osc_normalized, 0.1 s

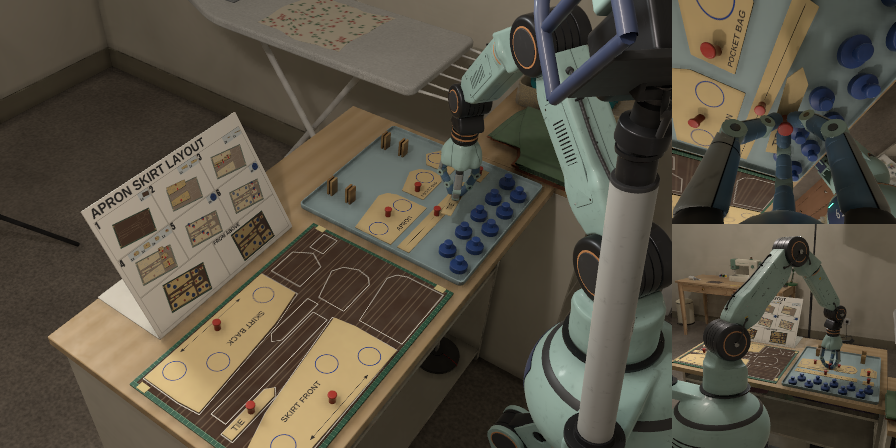R 400 -274 80, 0 0 -100, -100 7 0, 8, tips 0 -11 146, 11 6 146, -11 6 146. Base. Camera -141 919 1126, 45 -60 -67, -80 -60 0

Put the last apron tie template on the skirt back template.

[0.026, 0.142, 0.022, 0.002, 0.003, 0.191, 1.00, 0.000, 0.000, 0.000, 0.000, 0.000, 0.000, 0.000, 0.000, 0.000, 0.000, 0.000, 0.000]
